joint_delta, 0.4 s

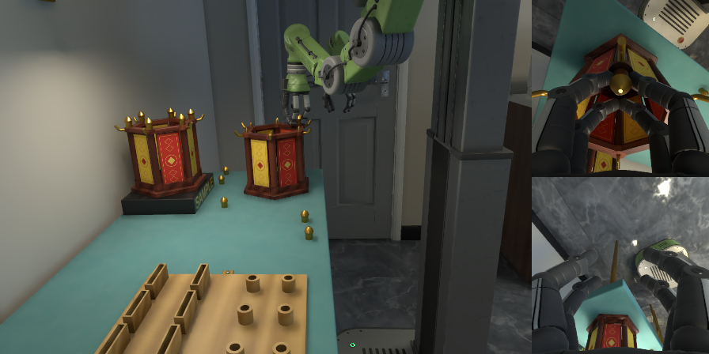R joints 80 -12 67 57 122 146 -113, 152 -615 191, 0 0 -100, -90 43 0, 51, tips 18 -33 147, 18 33 147, -18 32 146, -18 -32 146. L joints -65 28 24 62 113 151 121, 316 -277 212, 6 2 -100, -49 87 -1, 13, tips 18 15 146, 18 -15 146, -18 -7 146, -18 5 146. Torso joints 817. Base. Camera 264 1043 455, 12 -94 -31, -99 -10 -6

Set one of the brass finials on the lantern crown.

R500500501500500501500500t500499500i500500500m500500500r500500500 L500499498500500498502510t500507500i500493501m500492500r500509500 B500500500
